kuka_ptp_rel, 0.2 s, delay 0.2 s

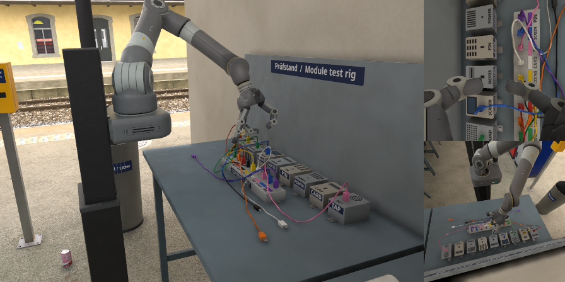R joints -67 51 -67 122 -133 -35 -1, 553 -17 204, 21 -43 -88, -96 9 -27, 33, tips 0 -29 158, 30 125 157, 0 27 160, -30 119 162. Torso joints 909. Base. Camera -128 -1163 554, 36 89 -28, 93 -38 -3

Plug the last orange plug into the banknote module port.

PTP_REL {A1 6.12, A2 -0.17, A3 0.98, A4 1.71, A5 -0.29, A6 0.18, A7 -4.94}
GRIP(32.8)
SET_ring({ring_x 0.0, ring_y 1.4, ring_z -1.0})
